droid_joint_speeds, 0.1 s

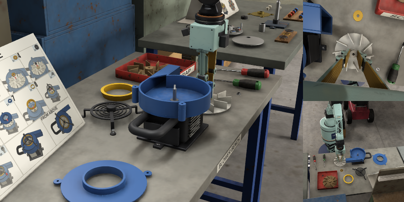R joints 23 39 124 0 17 7, 605 -240 36, 0 0 -100, -50 -87 0, 31. Torso joints 104. Base. Camera 817 1106 603, -3 -92 -40, -100 3 0

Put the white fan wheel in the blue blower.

[0.02, -0.25, 0.15, 0.00, 0.11, -0.02, 0.87, 0.000, 0.000, 0.000, 0.00]
